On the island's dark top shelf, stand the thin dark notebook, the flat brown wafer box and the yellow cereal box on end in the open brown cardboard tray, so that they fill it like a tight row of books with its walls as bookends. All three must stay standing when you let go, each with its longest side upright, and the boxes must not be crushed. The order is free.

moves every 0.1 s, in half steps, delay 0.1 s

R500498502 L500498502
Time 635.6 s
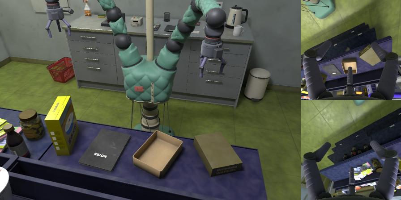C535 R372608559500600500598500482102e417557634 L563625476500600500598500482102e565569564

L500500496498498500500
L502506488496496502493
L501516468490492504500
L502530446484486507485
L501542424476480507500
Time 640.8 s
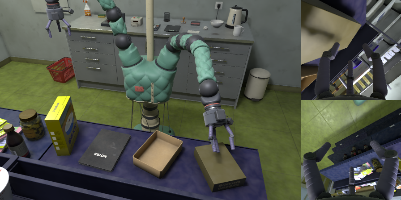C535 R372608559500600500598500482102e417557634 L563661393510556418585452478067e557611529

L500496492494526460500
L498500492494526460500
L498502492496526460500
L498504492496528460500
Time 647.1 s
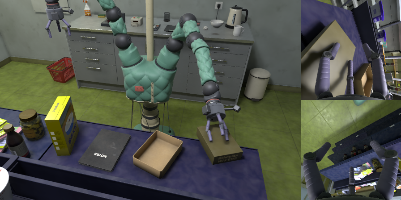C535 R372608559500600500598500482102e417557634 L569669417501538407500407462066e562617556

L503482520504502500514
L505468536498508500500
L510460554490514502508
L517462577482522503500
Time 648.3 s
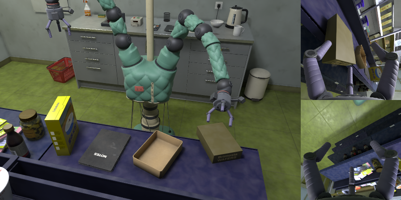C535 R372608559500600500598500482102e417557633 L578673446461510408497401490102e578614568

L521580537482530507500
L515560531486524505500
L509540526490516502500
L505518516494510502500
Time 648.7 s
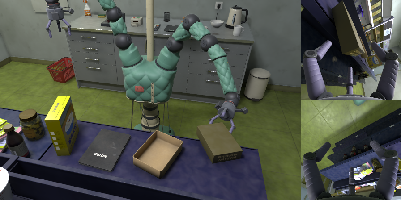C535 R373608559500600500598500482102e417557634 L581684451449502414499400499102e585627563

L500508510
hold
hold
hold
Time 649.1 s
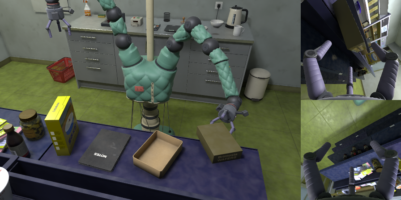C535 R372608559500600500598500482102e417557634 L582687452446500416500400500102e586629563

hold
hold
L498496500
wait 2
L500496500
hold
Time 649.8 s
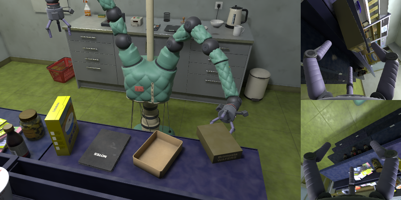C535 R372608559500600500598500482102e417557634 L582687452446500416500400500102e586629563

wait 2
L496492498
L494488492
L485484483500502500500
L479484473
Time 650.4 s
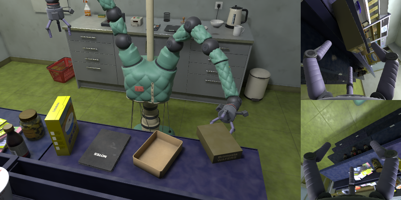C535 R372608559500600500598500482102e417557634 L580685450446500416500400500102e585629562

L473488463e485512479
L470490457e483518475
L468494455
L470494457
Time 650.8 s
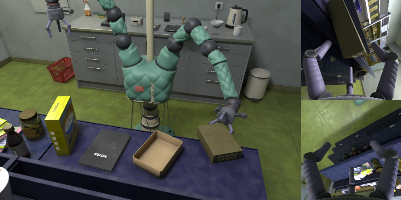C535 R372608559500600500598500482102e417557634 L576684443445500416500400500102e583631558

L475496465
L483496475
hold
L496498496
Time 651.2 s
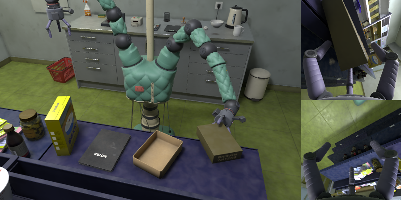C535 R372608559500600500598500482102e417557634 L573684438445500416500400500102e581632555

hold
L500494502500500500465
hold
hold
hold
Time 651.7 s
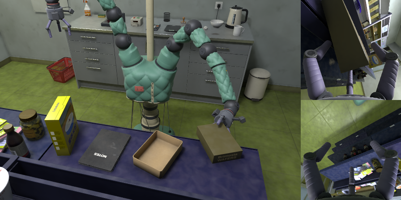C535 R372608559500600500598500482102e417557634 L573684438445500416500400500098e581632555

hold
hold
L498494502
hold
